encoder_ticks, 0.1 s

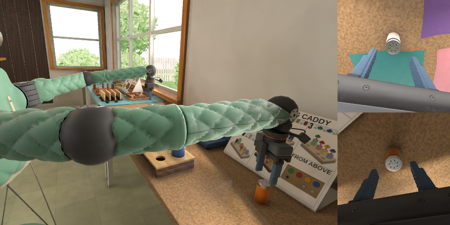R joints 100 24 -102 43 -78 91 -162, 1068 -305 887, 0 0 -100, 0 -100 0, 62. L joints 99 76 -89 87 92 -100 11, 738 698 904, 0 0 -100, 0 -100 0, 65. Torso joints 456. Base. Camera 676 -787 1235, 14 95 -29, 99 -13 5
3184,2321,893,2537,1157,3084,206,62,3174,2908,1039,3037,3089,915,2177,65,456,0,0,2048

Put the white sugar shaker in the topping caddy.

3184,2321,893,2536,1157,3084,206,62,3159,2908,1037,3035,3086,931,2175,65,456,0,0,2048
